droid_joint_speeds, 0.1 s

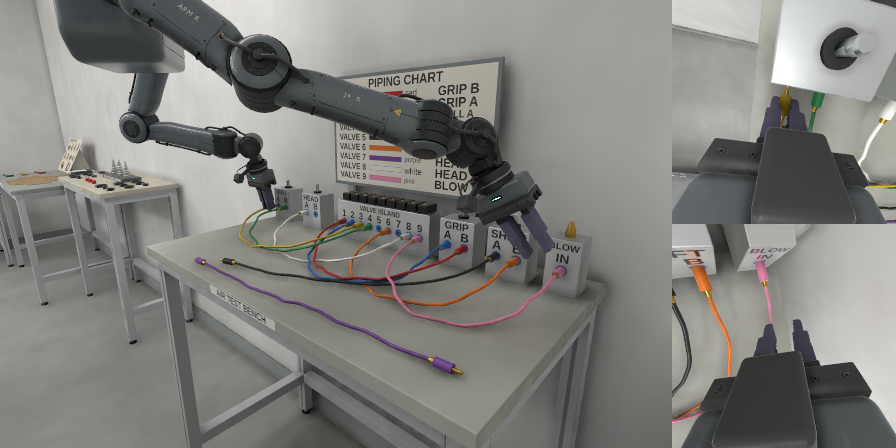R joints 45 20 -15 32 -9 -45 -27, 725 -470 121, 48 -28 -83, 48 -71 52, 26. L joints -33 17 -10 119 10 -75 45, 275 284 58, 20 14 -97, 58 -82 0, 14. Torso joints 636. Base. Camera 290 -1050 344, 15 95 -26, 99 -16 -3

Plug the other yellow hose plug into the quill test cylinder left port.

[0.00, 0.00, 0.00, 0.00, 0.00, 0.00, 0.00, 0.72, 0.02, -0.10, 0.13, -0.03, -0.15, 0.01, -0.10, 1.00, 0.000, 0.000, 0.000, 0.00]
